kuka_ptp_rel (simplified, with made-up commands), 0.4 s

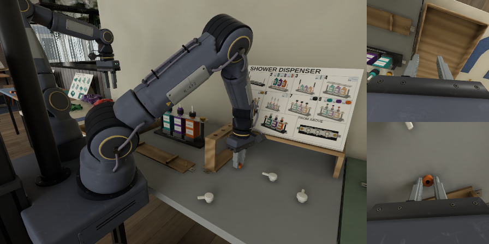R joints 24 44 9 91 -36 45 -67, 496 -342 16, 0 1 -100, -97 26 0, 23. L joints 20 1 19 104 -21 75 15, 373 297 280, 0 0 -100, -19 98 0, 38. Torso joints 515. Base. Camera -163 -608 444, 72 60 -35, 63 -77 -2

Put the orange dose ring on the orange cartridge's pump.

R: PTP_REL {A1 -1.25, A2 -8.34, A3 2.78, A4 -0.82, A5 3.92, A6 9.44, A7 -2.50}
R: GRIP(12.1)
